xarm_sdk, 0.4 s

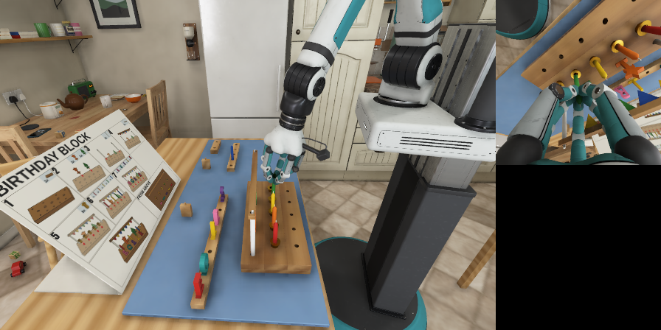R 391 304 125, 20 5 -98, 95 22 21, 7, tips 0 -11 147, 11 -3 147, 7 9 147, -7 9 147, -10 -3 147. Base. Camera 311 825 473, 25 -83 -51, -96 -27 -2
arm.set_servo_cartesian([390.6, 303.7, 124.8, 167.9, -0.1, 103.1])
arm.set_gripper_position(35)
arm.move_thumb(0.0, -10.9, 146.8)
arm.move_index(10.6, -3.5, 146.6)
arm.move_middle(6.9, 9.4, 146.5)
arm.move_ring(-6.6, 9.1, 147.2)
arm.move_little(-10.3, -3.5, 146.8)
base.move(0.0, 0.0, 0.0)

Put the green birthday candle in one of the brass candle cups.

arm.set_servo_cartesian([393.6, 305.0, 121.1, 167.9, -0.1, 103.1])
arm.set_gripper_position(0)
arm.move_thumb(0.0, -6.8, 144.6)
arm.move_index(5.1, -1.4, 143.9)
arm.move_middle(3.5, 5.2, 143.7)
arm.move_ring(-2.9, 3.0, 143.3)
arm.move_little(-3.7, -1.4, 144.0)
